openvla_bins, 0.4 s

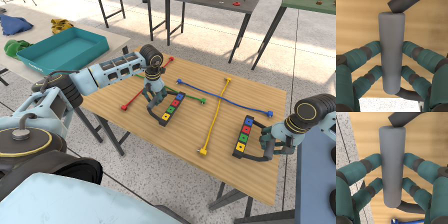R 384 126 565, 1 61 79, -86 -40 32, 20, tips 19 -18 129, 19 19 130, -19 19 130, -19 -18 129. L -60 -60 711, 0 61 79, 87 39 -30, 20, tips 19 18 130, 19 -19 130, -19 -19 130, -19 18 130. Base. Camera 589, 0 -62 -79

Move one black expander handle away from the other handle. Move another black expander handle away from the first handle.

138 152 148 128 125 126 12 128 128 128 128 128 128 128 128 128 128 128 128 99 127 165 128 129 130 12 128 128 128 128 128 128 128 128 128 128 128 128 128 128 128
